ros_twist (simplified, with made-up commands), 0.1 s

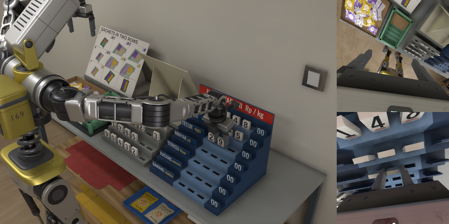R 528 -484 167, 26 0 -97, 1 -100 0, 37. L 403 221 469, 0 0 -100, 30 -95 0, 110. Base. Camera -445 -1208 1043, 59 61 -53, 71 -70 -2

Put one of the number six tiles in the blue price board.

right_twist: {linear: {x: -0.028, y: 0.000, z: 0.070}, angular: {x: 0.00, y: 0.00, z: 0.00}}
right_gripper: {position: 0.037}
left_twist: {linear: {x: 0.000, y: 0.000, z: 0.000}, angular: {x: 0.00, y: 0.00, z: 0.00}}
left_gripper: {position: 0.110}
cmd_vel: {linear: {x: 0.000, y: 0.000}, angular: {z: 0.00}}
